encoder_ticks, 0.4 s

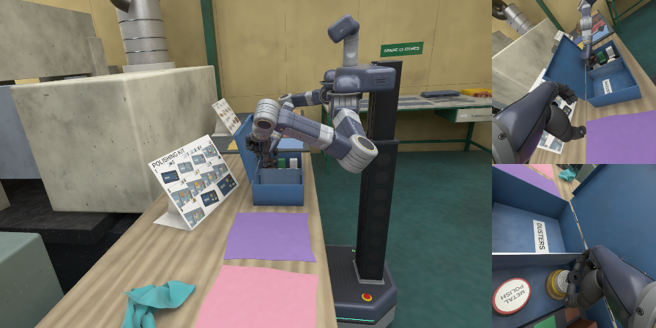R joints 33 77 -107 113 45 -49 43, 397 16 84, 2 2 -100, 61 79 3, 17, tips 17 21 106, 18 62 108, 6 45 64, -10 42 57, -22 41 52. L joints 86 75 -58 79 117 -105 -67, 381 412 267, 6 -17 -98, -34 92 -18, 55, tips 15 -12 124, 24 -82 125, 6 -82 125, -10 -40 66, -21 -40 60. Torso joints 596. Base. Camera 256 1344 603, 18 -92 -35, -98 -17 -8
2420,2922,834,3328,2561,1493,2538,17,17,21,106,18,62,108,6,45,64,-10,42,57,-22,41,52,3029,2905,1383,2952,3375,853,1281,55,15,-12,124,24,-82,125,6,-82,125,-10,-40,66,-21,-40,60,596,0,0,2048

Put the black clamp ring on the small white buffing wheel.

2421,2917,829,3325,2555,1496,2537,2,16,23,105,19,57,106,6,45,64,-10,43,57,-21,40,53,3029,2905,1383,2952,3375,853,1281,55,15,-11,125,24,-82,125,6,-81,125,-10,-40,66,-21,-39,60,596,0,0,2048
